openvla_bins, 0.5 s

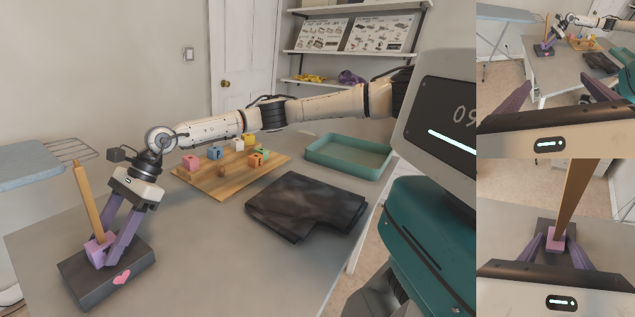R -282 191 488, -42 90 -12, -78 -29 56, 66. L -21 212 28, -28 8 96, 82 -50 28, 128. Base. Camera 1254, 2 -90 -44

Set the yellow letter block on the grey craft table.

165 88 162 127 138 132 131 128 128 128 128 128 128 255 128 128 128
